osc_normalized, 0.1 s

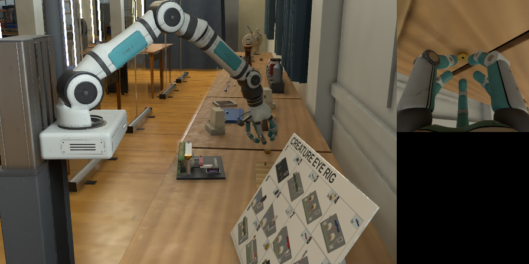R 678 354 70, 29 17 -94, 22 95 23, 42, tips 0 -29 146, 27 -9 147, 17 23 147, -17 23 147, -28 -9 147. Base. Camera 401 -1312 551, 1 96 -26, 100 -1 0

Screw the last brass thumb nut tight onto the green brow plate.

[0.014, 0.008, -0.026, -0.021, 0.049, 0.000, 0.47, 0.000, 0.000, 0.000, 0.000, 0.000, 0.000, 0.000, 0.000, 0.000, 0.000, 0.000, 0.000, 0.000, 0.000, 0.000, 0.000, 0.000, 0.000]
